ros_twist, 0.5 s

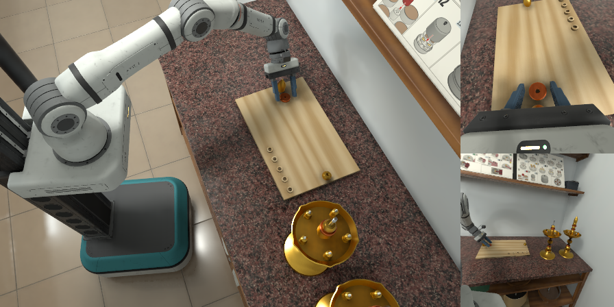R 690 214 32, 14 -66 -74, -98 -21 1, 52. Base. Camera 456 -515 1060, 2 45 -89, 100 -8 -2

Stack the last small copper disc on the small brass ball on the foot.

twist: {linear: {x: -0.002, y: 0.001, z: -0.002}, angular: {x: 0.00, y: 0.00, z: 0.00}}
gripper: {position: 0.025}
cmd_vel: {linear: {x: 0.000, y: 0.000}, angular: {z: 0.000}}
